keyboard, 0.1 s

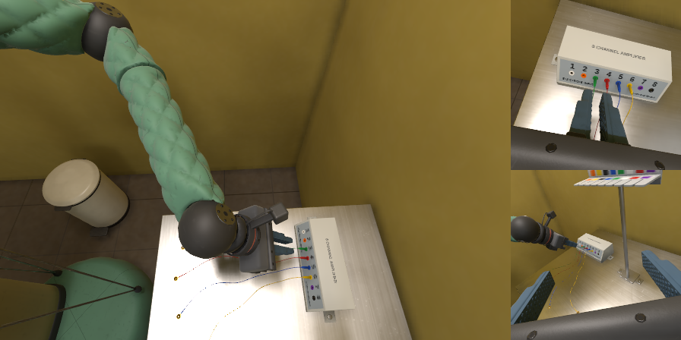R -58 331 -257, 58 30 76, 80 -1 -60, 110. L 72 533 121, 67 74 4, 6 0 -100, 11. Camera 625, 1 87 49, 100 -1 0

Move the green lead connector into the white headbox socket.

L> d3 f2
